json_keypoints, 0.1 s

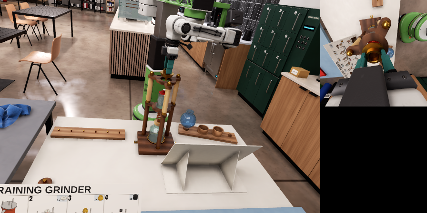R 678 -310 475, 0 0 -100, -98 20 0, 43. Base. Camera 1621 -808 818, -79 41 -47, 39 91 15
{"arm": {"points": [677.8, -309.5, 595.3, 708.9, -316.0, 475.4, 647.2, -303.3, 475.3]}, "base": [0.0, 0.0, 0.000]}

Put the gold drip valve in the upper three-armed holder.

{"arm": {"points": [678.0, -309.5, 582.0, 704.3, -315.0, 462.0, 652.3, -304.3, 461.9]}}
